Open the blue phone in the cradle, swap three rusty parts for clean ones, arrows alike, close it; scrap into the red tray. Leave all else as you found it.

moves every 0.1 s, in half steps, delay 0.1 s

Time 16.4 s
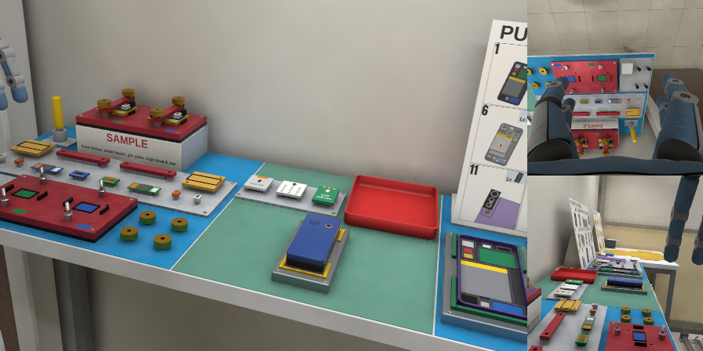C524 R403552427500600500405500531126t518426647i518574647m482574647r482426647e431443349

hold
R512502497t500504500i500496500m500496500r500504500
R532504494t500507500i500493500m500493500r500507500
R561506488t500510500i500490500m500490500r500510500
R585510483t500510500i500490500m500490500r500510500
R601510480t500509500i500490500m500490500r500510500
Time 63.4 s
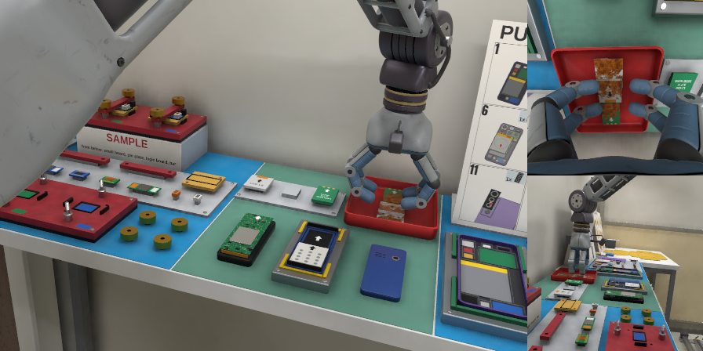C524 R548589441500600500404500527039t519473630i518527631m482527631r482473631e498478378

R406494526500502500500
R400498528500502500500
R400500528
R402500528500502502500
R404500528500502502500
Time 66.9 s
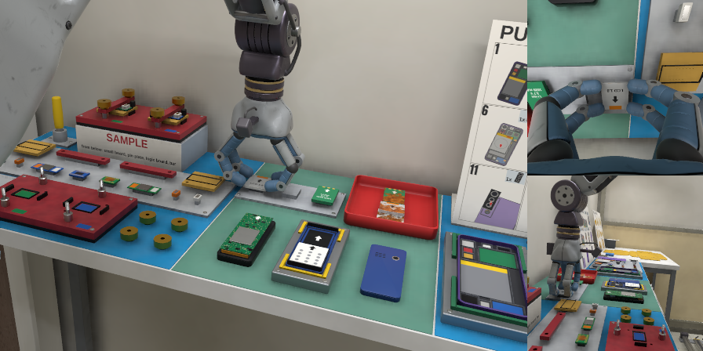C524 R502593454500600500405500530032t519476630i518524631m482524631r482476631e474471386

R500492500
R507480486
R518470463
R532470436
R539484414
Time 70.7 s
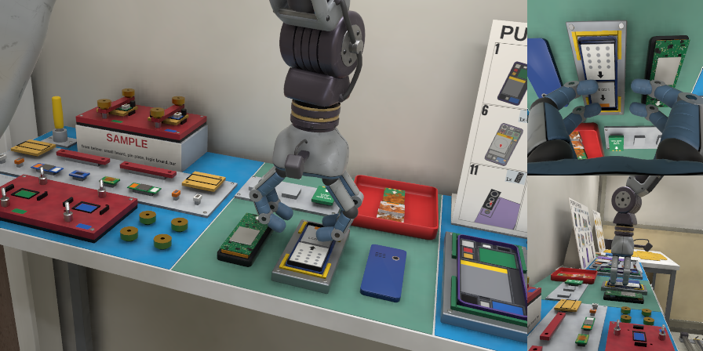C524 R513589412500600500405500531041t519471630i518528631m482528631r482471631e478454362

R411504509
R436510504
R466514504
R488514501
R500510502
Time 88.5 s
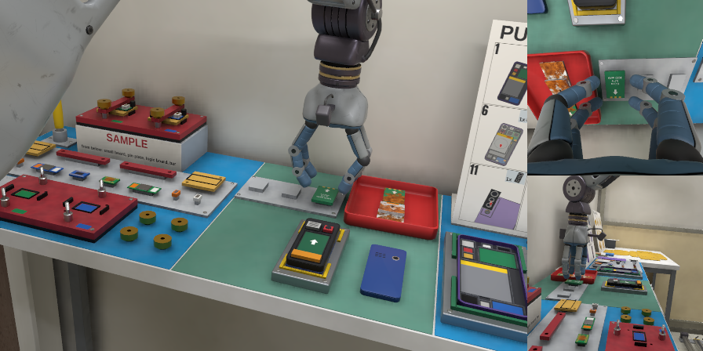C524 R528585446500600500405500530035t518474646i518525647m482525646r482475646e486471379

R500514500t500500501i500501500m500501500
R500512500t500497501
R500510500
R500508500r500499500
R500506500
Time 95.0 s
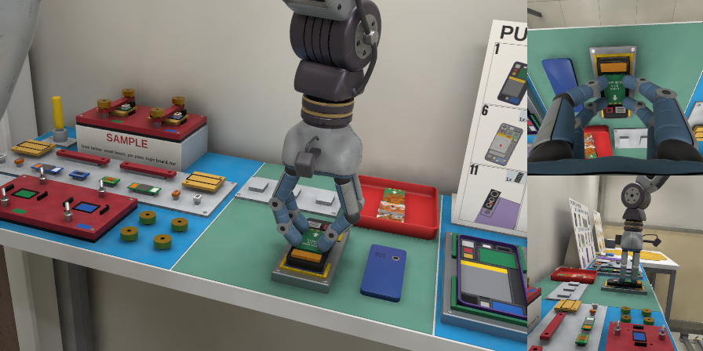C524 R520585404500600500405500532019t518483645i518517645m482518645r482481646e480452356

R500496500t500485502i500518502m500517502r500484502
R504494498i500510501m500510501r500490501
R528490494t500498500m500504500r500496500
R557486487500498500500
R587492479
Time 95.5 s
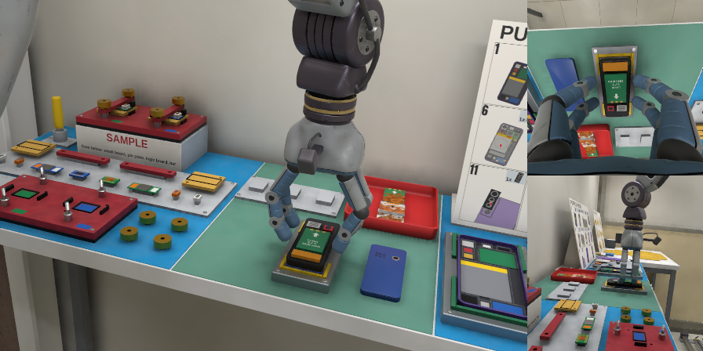C524 R524583403500600500405500532051t518466647i518534647m482534647r482466646e482452354

R602506476500498500500
R587526479
R555538487500498500500
R524534493
R508522498
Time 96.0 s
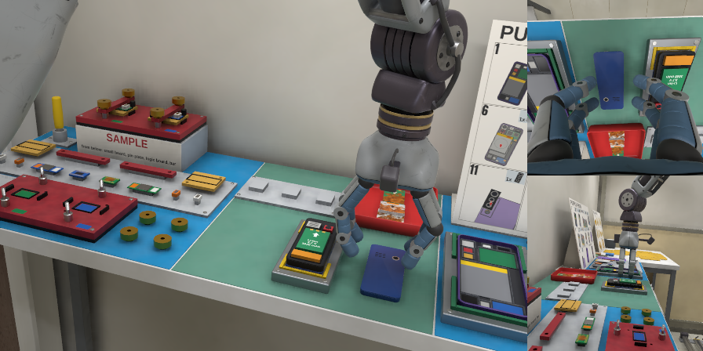C524 R543588399499600500405499530051t518466646i518534647m482534646r482466646e493458355

R500510500
hold
R500502500
hold
hold
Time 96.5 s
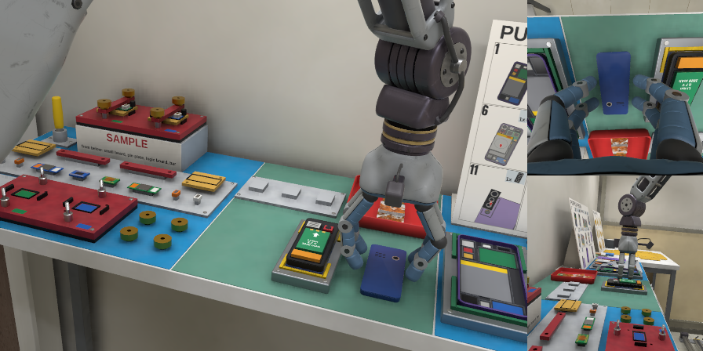C524 R543590399500600500405500530051t518466646i518534647m482534646r482466646e494459356

hold
R500506500
R500510502500498500500
R500512502
R500508502
R500504500
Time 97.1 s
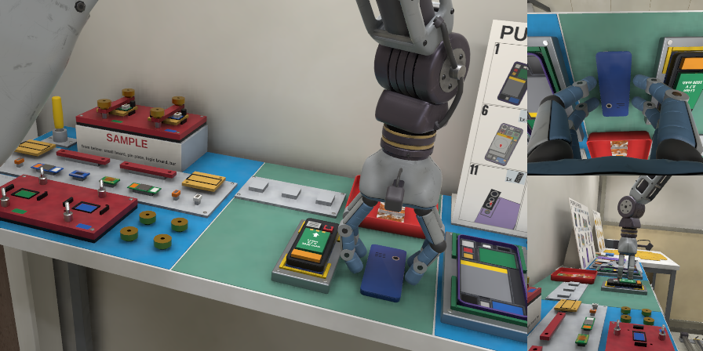C524 R543592399500600500404500529051t518466646i518534647m482534646r482466646e495460357

hold
hold
Rt500503500i500496499m500497500r500503500
Rt500505500i500495499m500495500r500504500
Ri500495500r500505500
Rt500504500i500496500m500495500r500504500
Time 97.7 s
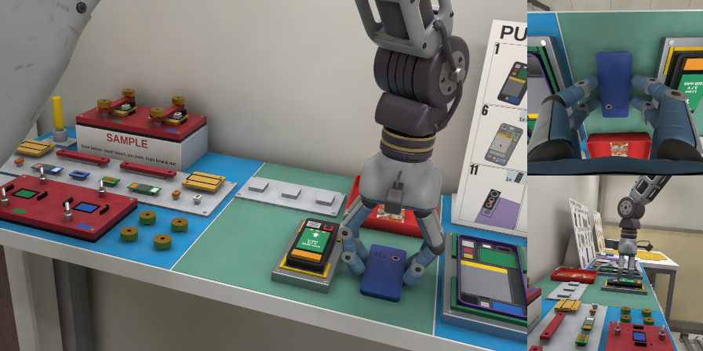C524 R543592399500600500404500529044t518470646i518530646m482530646r482469646e495460357

Rt500499500i500501500m500495500r500504500
Rt500501500i500499500m500499500r500501500
Rt500506498i500491498m500492498r500508498
Rt500507499
Rm500491498r500508498
Rt500505500i500492499m500492499r500507499
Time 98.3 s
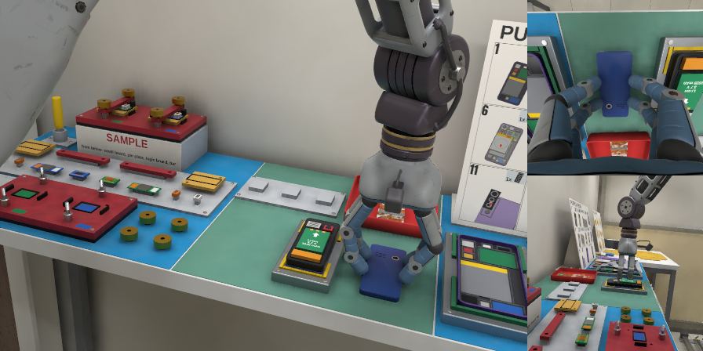C524 R543592399500600500404500529033t518476645i518525645m482525645r482474645e495460357

Rt500504499i500492499m500492499r500508499
Rt500504499i500491498m500491498r500510498
Rt500505498i500490497m500490497r500511497
R500504500t500506498i500488497m500489497r500512497
R500502500t500507498i500487496m500487496r500514496
R500496500t500508498i500486496m500486496r500515496
R500486500t500509497i500484495m500484495r500517495
R492466504t500510497i500483495m500483495r500518495
R473442508t500511496i500482494m500482494r500520494
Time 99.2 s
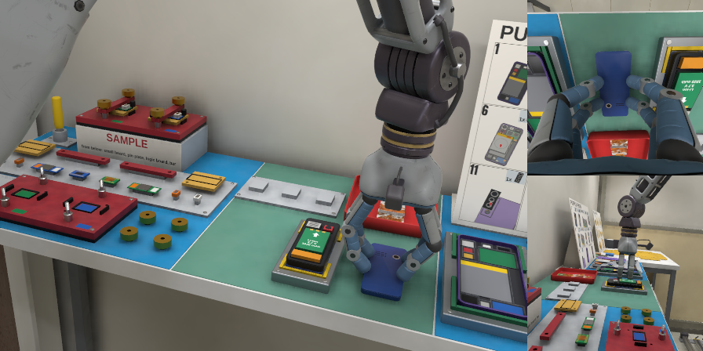C524 R543590399500600500404500529031t518477646i518524646m482524646r482474646e493458356

R445438519500502500500t500512496i500481493m500481493r500521493
R412460529t500513496i500480493m500480493r500522493
R404488532500502500500t500514495i500478492m500478492r500524492
R416504527
R447512517
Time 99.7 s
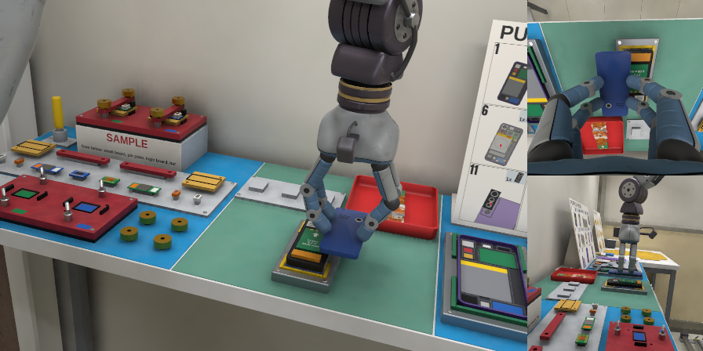C524 R525580405501600500405500531031t518477646i518524646m482524646r482474646e480451354

R476514507
R496512502
R500508500
hold
hold
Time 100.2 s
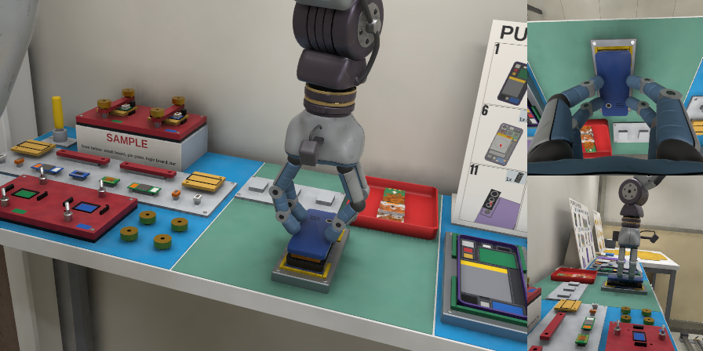C524 R521583406500600500405500531031t518477646i518524646m482524646r482474646e479452356

hold
R500502502t500522491i500467485m500467485r500534485
R500504502t500523490i500466484m500466484r500535484
R500506502i500465483m500465483r500537483
R500508500t500524489i500464482m500464482r500538482
R500512500t500525488i500463481m500463481r500539481
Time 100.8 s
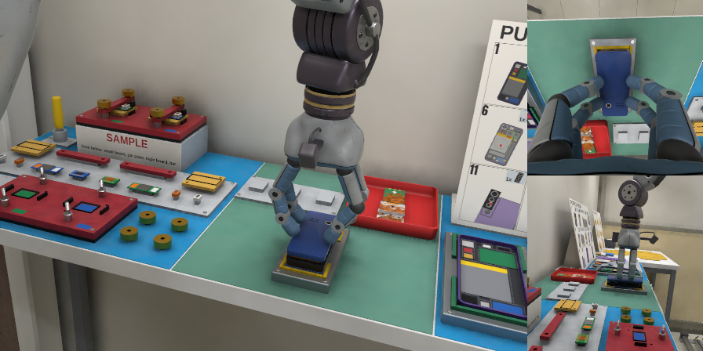C524 R521584406500600500405500531031t518477646i518524646m482524646r482474646e480452356

R500514500t500526488i500462480m500462480r500540480
R500518500
R500524500t500527487i500460478m500460478r500542478
R500526500
Rt500529486i500458477m500458477r500544477
R500516500i500457476m500457476r500545476
R498508500t500530485i500456475m500456475r500545475
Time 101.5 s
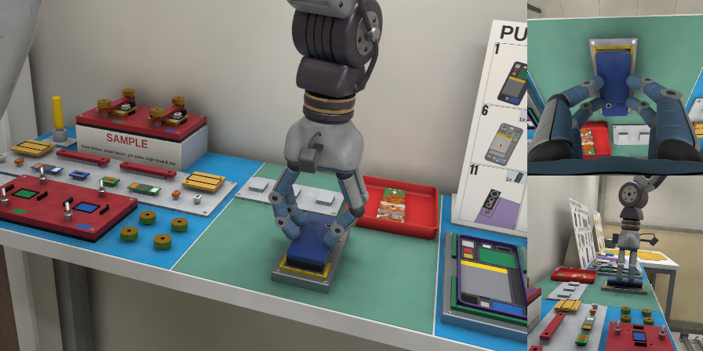C524 R521585406500600501405500531031t518477645i518524646m482524646r482474646e480453357

R498502500t500531484i500455474m500455473r500546474
R500496500t500532484i500455473r500547473
Rt500533483i500454472m500454472r500548472
Rt500533482i500453470m500453470r500549470
Rt500534481i500452469m500452469r500550469
Rt500535481i500451468m500451468r500550468
hold
R500494500t500525488i500462480m500462480r500539480
Rt500503498i500490496m500490496r500512496
R500492500t500487501i500512500m500512500r500491500
R500488500t500484501i500515500m500515500r500487500
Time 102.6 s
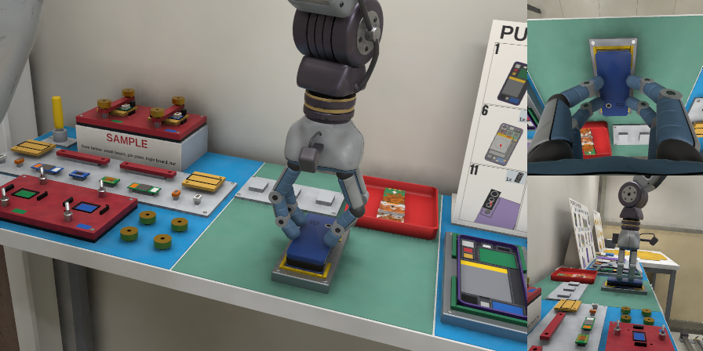C524 R521584406500600501405500531031t518477645i518524646m482524646r482474646e480452356

R500476500t500484502i500518501m500517501r500485501
R498466500t500494501i500509501m500509501r500492501
R494438494t500499500i500502500m500502500
R491416485i500499500r500501500
R480406467m500499500
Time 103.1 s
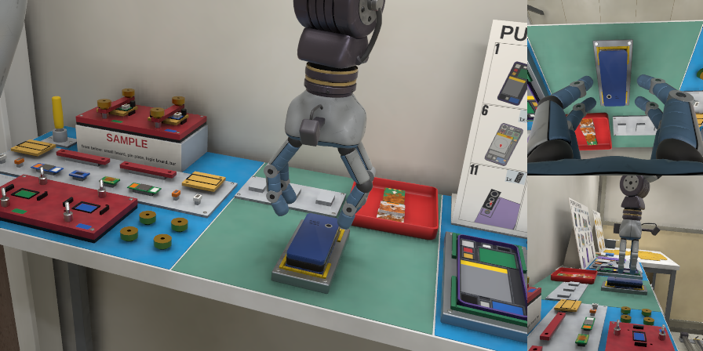C524 R520572405500600500405500531061t518462647i518539646m482538646r482461647e474447350

R473414454
R471432454
R478456465
R487478481
hold
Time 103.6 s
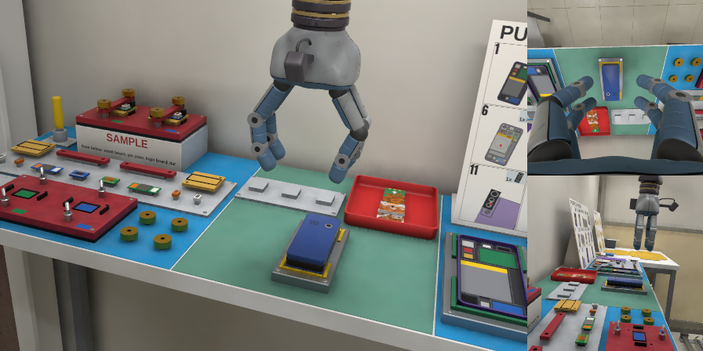C524 R514557396500600501405500531061t518462647i518538646m482538647r482462647e464441337

R500500500
hold
hold
hold
hold
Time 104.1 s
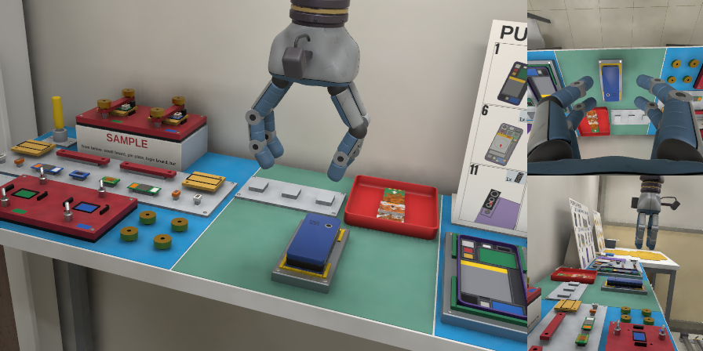C524 R514556396500600500405500531061t518462647i518538646m482538647r482462647e463441336

hold
hold
hold
hold
hold
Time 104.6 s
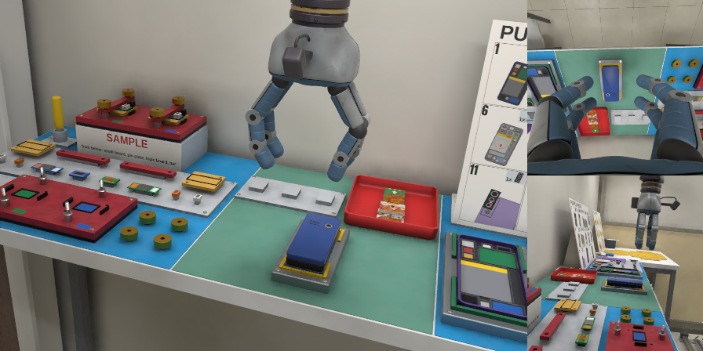C524 R514556396500600500405500531061t518462647i518538646m482538647r482462647e463441336

done
